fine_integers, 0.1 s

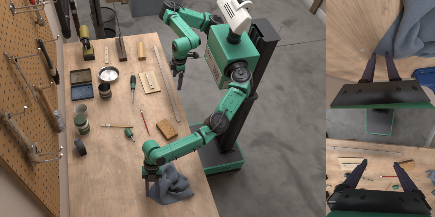R 326 45 1064, 0 0 -100, 0 100 0, 80. L 552 520 896, 10 47 -88, -98 19 -1, 26. Camera 648 963 2134, -16 -57 -80, -97 23 3
32575,4549,106414,3,31413,-3,8000,55212,52000,89575,-17383,20952,4314,2614

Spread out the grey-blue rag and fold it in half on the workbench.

32718,4680,106356,3,31425,-14,8000,55227,52025,89077,-17434,21038,4320,2621
